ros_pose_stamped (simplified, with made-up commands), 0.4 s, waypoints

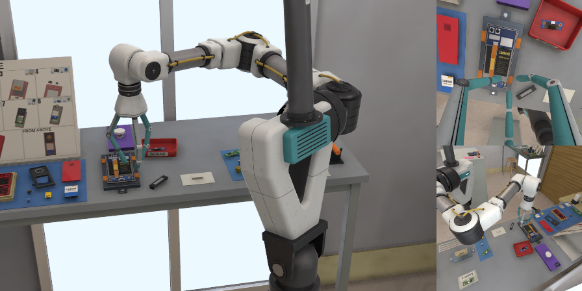R 539 37 59, 0 0 -100, -81 -59 0, 39, tips 0 -26 200, 22 13 199, -22 13 199. Base. Camera -672 978 901, 61 -64 -46, -72 -69 0
pose: {position: {x: 0.5389, y: 0.0366, z: 0.0594}, orientation: {x: -0.892, y: 0.452, z: -0.001, w: 0.002}}
gripper: {position: 0.0386}
thumb: {thumb_x: 0.0000, thumb_y: -0.0256, thumb_z: 0.1996}
index: {index_x: 0.0224, index_y: 0.0128, index_z: 0.1993}
middle: {middle_x: -0.0222, middle_y: 0.0128, middle_z: 0.1995}
base: {forward: 0.0000, left: 0.0000, turn_left: 0.000}

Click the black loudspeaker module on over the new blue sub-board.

pose: {position: {x: 0.4741, y: 0.0128, z: 0.0534}, orientation: {x: -0.792, y: 0.611, z: -0.001, w: -0.001}}
gripper: {position: 0.0391}
thumb: {thumb_x: 0.0000, thumb_y: -0.0258, thumb_z: 0.1998}
index: {index_x: 0.0219, index_y: 0.0128, index_z: 0.1998}
middle: {middle_x: -0.0218, middle_y: 0.0128, middle_z: 0.2000}
